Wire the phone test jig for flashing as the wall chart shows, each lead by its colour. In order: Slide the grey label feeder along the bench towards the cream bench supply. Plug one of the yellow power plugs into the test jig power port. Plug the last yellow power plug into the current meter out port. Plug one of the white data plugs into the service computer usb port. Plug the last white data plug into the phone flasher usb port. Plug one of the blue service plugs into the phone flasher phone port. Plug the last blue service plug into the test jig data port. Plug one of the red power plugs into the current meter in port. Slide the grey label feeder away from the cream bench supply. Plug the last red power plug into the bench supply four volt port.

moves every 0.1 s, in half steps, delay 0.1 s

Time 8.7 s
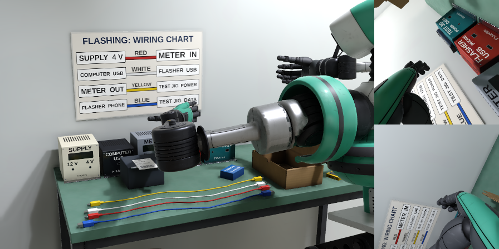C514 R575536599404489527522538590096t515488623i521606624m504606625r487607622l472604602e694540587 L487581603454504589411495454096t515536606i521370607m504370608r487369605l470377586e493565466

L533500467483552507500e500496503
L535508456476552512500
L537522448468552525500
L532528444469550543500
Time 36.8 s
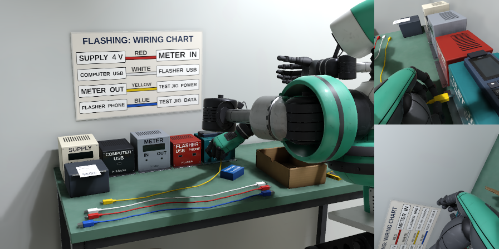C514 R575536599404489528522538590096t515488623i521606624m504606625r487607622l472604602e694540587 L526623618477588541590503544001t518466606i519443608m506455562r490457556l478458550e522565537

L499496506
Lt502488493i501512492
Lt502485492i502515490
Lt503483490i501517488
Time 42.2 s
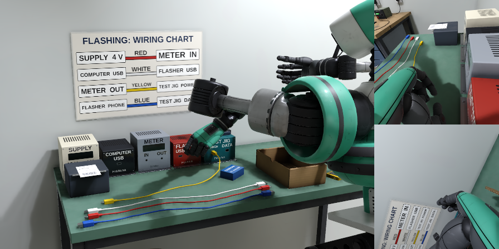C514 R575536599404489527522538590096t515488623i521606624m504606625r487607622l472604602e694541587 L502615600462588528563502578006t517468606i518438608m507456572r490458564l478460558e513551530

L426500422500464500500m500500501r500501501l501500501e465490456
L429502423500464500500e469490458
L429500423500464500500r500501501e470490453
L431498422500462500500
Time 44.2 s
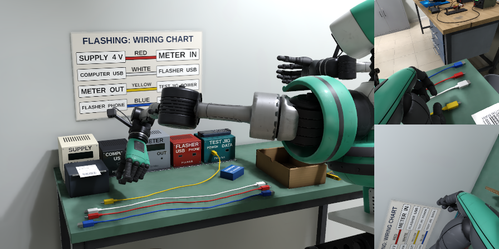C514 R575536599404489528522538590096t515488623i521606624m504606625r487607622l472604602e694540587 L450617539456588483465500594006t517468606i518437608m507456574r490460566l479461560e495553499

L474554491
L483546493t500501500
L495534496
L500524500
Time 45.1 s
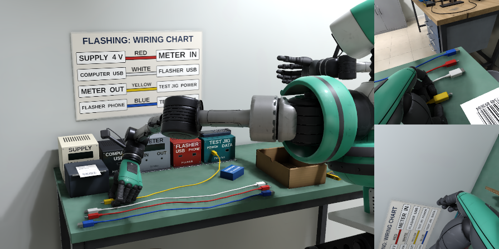C514 R575536599404489527522538590096t515488623i521606624m504606625r487607622l472604602e694540587 L445632537456588484466500594010t518471607i518435608m507456574r490460566l479461560e496559503

L500502497
Li500505500
L500500497t500498500i501505500
Li501505500
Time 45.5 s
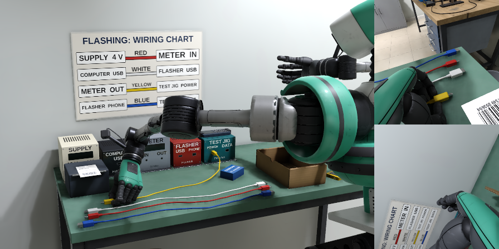C514 R575536599404489527522538590096t515488623i521606624m504606625r487607622l472604602e694540587 L445632537456588484467500594004t518467606i518440608m507456574r490460566l479461560e496559503

L499502498t500498500i501505500
Lt500498498i500504498
Lt501488493i502512492m500500497r500500497l500500498
Lt502479486i504519485
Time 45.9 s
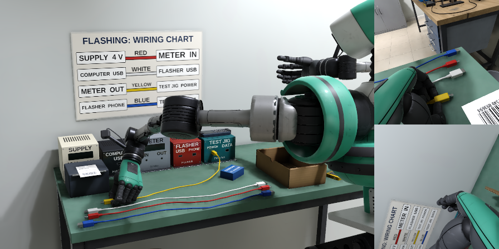C514 R575536599404489528522538590096t515488623i521606624m504606625r487607622l472604602e694540587 L445632536456588484466500594002t518466606i518443608m507456574r490460566l479461560e496559503

Lt503477485i505521484m500500497r500500497l501500497
Lt503476484i505523483m500500497r500500497l501500497
Lt503475484m500500497r500500497
Lm500500497r500500497l500500498
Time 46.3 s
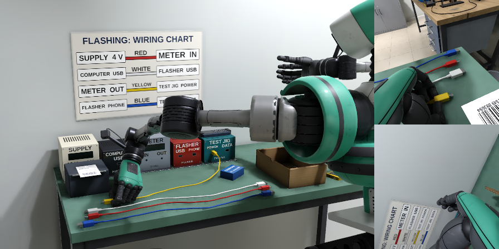C514 R575536599404489528522538590096t515488623i521606624m504606625r487607622l472604602e694540587 L445632536456588484466500594001t518465606i519443608m507456570r490460562l479461556e496559503

Lm500500497r500500497l500500498
hold
L500494500i505523482m500500497r500499497l500499498
L500482500
L504466499500504500500t503477485i505522483m500500497l500499498
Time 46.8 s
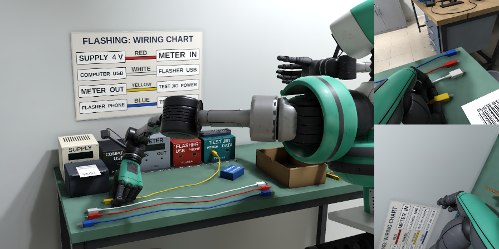C514 R575536599404489528522538590096t515488623i521606624m504606625r487607622l472604602e694540587 L445631537456588484467500594001t518465606i519443609m507456566r491460558l479460553e496559502

L517452500500510500500t503481488i504519486m500500497r499499498l500499498
L536448502500520500500t502486492i503515490
L551454503500530500500t502487493i503514491m500499498
L559462508497538500500t502485491i503516489r500498499l500499499
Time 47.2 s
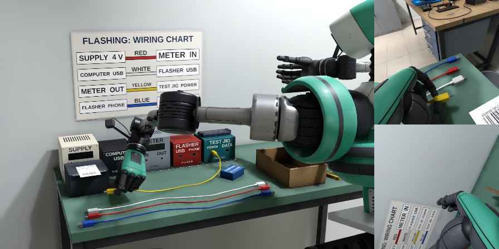C514 R575536599404489527522538590096t515488623i521606624m504606625r487607622l472604602e694540587 L449622537455588488475500597001t518465607i519443609m507456562r490459556l478459551e494554496

L561466514497540500500t502482489i504518487m500499500
L556472522497540500500t503480487i505520485
L550478526498540501500t503478485i505522483m500500501
L543484533500540500500t503476483i505523481l500500501
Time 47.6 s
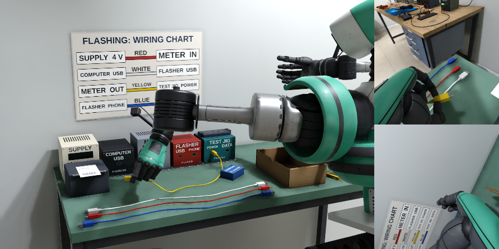C514 R575536599404489527522538590096t515488623i521606624m504606625r487607622l472604602e694540587 L462615541453588501505501600001t518465606i519443609m507455562r490457555l478458550e492551487

L539488541499540498500
L535492546497540500500r500500501
L534496552498540501500t503479486i505521484
L535496554500540500500t502483490i504517488m500499499r499499499l500500499e504488519
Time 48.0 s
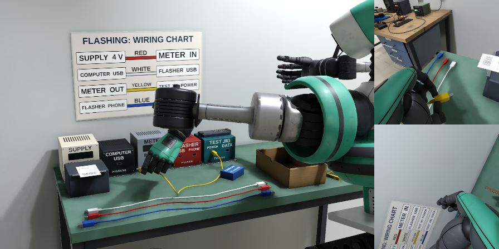C514 R575536599404489528522538590096t515488623i521606624m504606625r487607622l472604602e694540587 L470612550455588515535502594001t518465606i519443609m507455562r490457555l478458551e492550488

L536498555500540500500t501488493i502513491e504488519
L534500559500542500500t501489494i503512492e506490525
L530508564498542501500
L522510570500540500500t501488493i501513491m500501501r500500501
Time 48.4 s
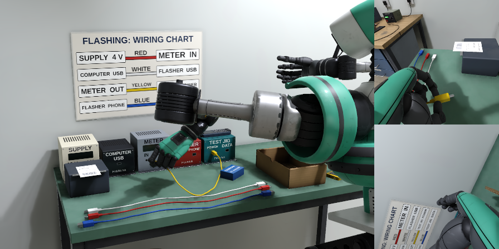C514 R575536599404489528522538590096t515488623i521606624m504606625r487607622l472604602e694541587 L478612563462588527562503579001t518465606i520443608m507454561r489456555l477458550e493547493

L519518572500540500500t501487493l501500501
L515522577501542502500t501484491i503515490
L511526578501542502500t502482490i504517488
L502528577500534500500t502480488i504519486
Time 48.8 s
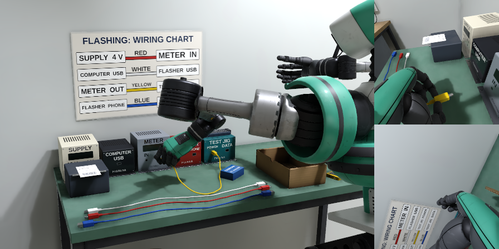C514 R575536599404489528522538590096t515488623i521606624m504606625r487607622l472604602e694540587 L483616579471588537583504556001t518466606i519443608m507455562r490456556l478458551e495547500

L494530572500522500500t503478486i504521484
L489524561502512499500t503476484i505523482
L488516542
L492508523i505523481
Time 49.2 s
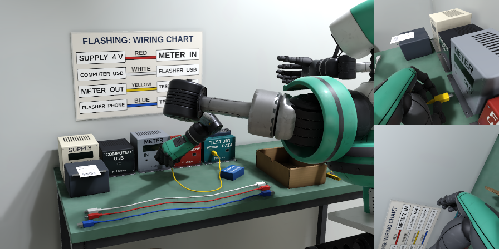C514 R575536599404489528522538590096t515488623i521606624m504606625r487607622l472604602e694540587 L483622595479589541592504540001t518465606i519443608m507455562r490456556l478458551e498550509

L496502508
Lt503479487i505520485
L499500498501500502500t502483490i503517488m500499499r500500498l500500499
Lt502488493i503513491
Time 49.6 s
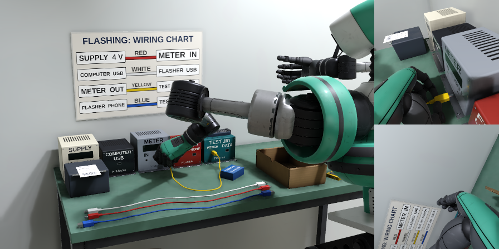C514 R575536599404489527522538590096t515488623i521606624m504606625r487607622l472604602e694540587 L481623598479588542592503539001t518465607i519443609m507455562r490456556l478458551e499551512

Lt501488494i502512492r500500499
hold
L499500506
L495500511
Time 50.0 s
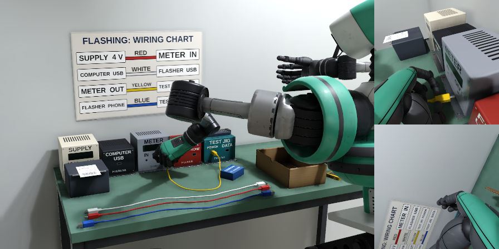C514 R575536599404489527522538590096t515488623i521606624m504606625r487607622l472604602e694540587 L481623598478588542592504539001t518466607i526445608m507454561r490456555l477458550e499551511

L496500512t504488493m500501501r500500501l501500501
L495500511
L497498509t505488493i495511492
L499496508
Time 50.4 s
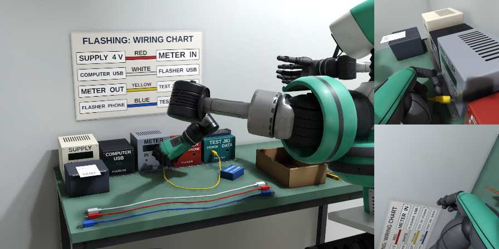C514 R575536599404489528522538590096t515488623i521606624m504606625r487607622l472604602e694540587 L480624601478588542592504539000t516466607i527445608m507455562r490456555l478458550e500551513

Lt506487493i497513491
Lt506484491i504515490
L498498504t505481489i504517488
Lt504479487i504519486
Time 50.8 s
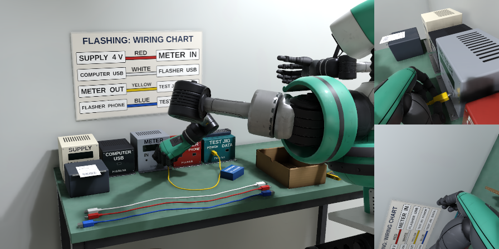C514 R575536599404489527522538590096t515488623i521606624m504606625r487607622l472604602e694540587 L481623601478588542592504539001t518466607i518443608m507455562r490456556l478458551e501551514

Lt504476484i505522483
L497498502t505475483i506523482
L498500501
L501500494
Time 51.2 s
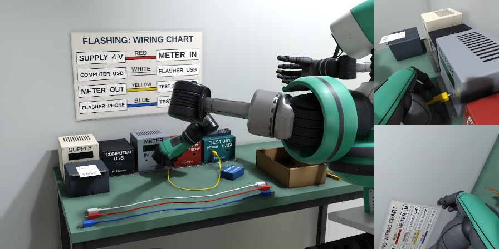C514 R575536599404489527522538590096t515488623i521606624m504606625r487607622l472604602e694540587 L480623601478588542592504539001t518466606i519443608m507455562r490456556l478458551e501551514

L504498488
L505498489t503476484i505521484
Lt502480487i504518487m500499499r500500499
Lt501484491i503514491m500499498r500499498l500500499
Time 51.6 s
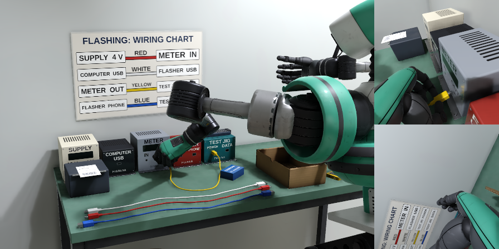C514 R575536599404489527522538590096t515488623i521606624m504606625r487607622l472604602e694540587 L481623600478588542592504539001t520466607i519444608m507455562r490456556l478458551e500551513

Lt501488493i502511493m500499499r500500499
hold
L500498500500508500500m500501501l500500501e497490492
L500496500500516500500
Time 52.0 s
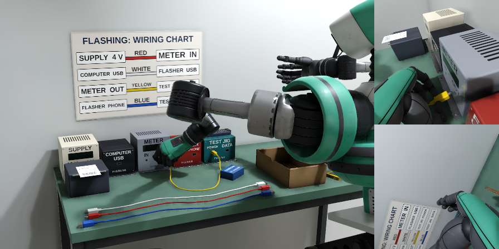C514 R575536599404489528522538590096t515488623i521606624m504606625r487607622l472604602e694540587 L481623600478588542592504539002t520466607i519444608m507454561r490456555l478458550e500551513

L498494501499518498500
L500496503499518498500
L499498506
L497498507500504500500
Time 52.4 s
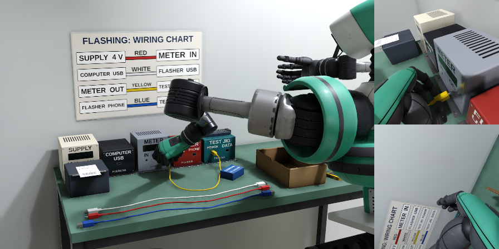C514 R575536599404489527522538590096t515488623i521606624m504606625r487607622l472604602e694540587 L481623600484588544596503527002t520466607i519444608m507455562r490456555l477458551e498549509

L499496508
L499496508
Lt500486493i502512492m500500501r500500501
Lt501484491i503515490
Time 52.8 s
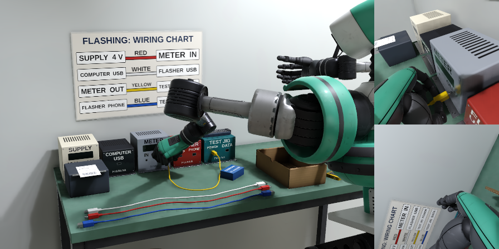C514 R575536599404489527522538590096t515488623i521606624m504606625r487607622l472604602e694541587 L481623601485589544597503526002t519466606i519444608m507455562r490456555l477458551e499549510

Lt502482489i503517488
Lt502479487i503519486
L501498504t504477485i505521484
L499498506t504475483i506523482
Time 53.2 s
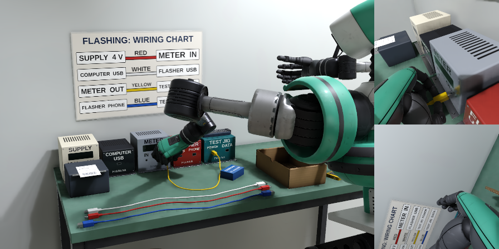C514 R575536599404489527522538590096t515488623i521606624m504606625r487607622l472604602e694540587 L481622601485588544597503526001t518466606i519443608m507455563r490456556l477458551e499549510

L499498508
L497498509
hold
hold
